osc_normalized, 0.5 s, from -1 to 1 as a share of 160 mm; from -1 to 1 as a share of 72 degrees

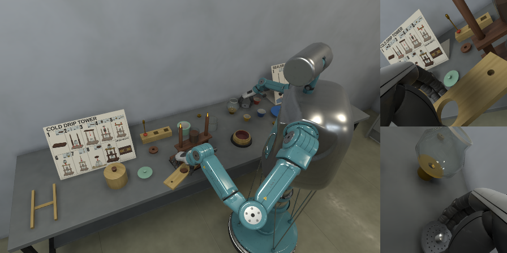R 329 -614 15, 0 0 -100, 97 25 0, 52, tips 15 12 124, 22 79 125, 4 79 125. L 482 292 221, 0 0 -100, -95 31 0, 53, tips 15 -12 124, 21 -80 126, 4 -80 125. Base. Camera 223 960 1104, 25 -71 -65, -94 -35 2

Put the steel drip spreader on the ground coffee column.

[0.002, -0.001, 0.099, 0.000, 0.000, 0.000, 0.23, 0.000, 0.008, 0.001, -0.002, -0.008, 0.000, 0.000, -0.006, -0.001, 0.000, 0.000, 0.000, 0.000, 0.000, 0.000, 0.20, 0.000, 0.000, 0.000, 0.000, 0.000, 0.000, 0.000, 0.000, 0.000, 0.000, 0.000, 0.000]
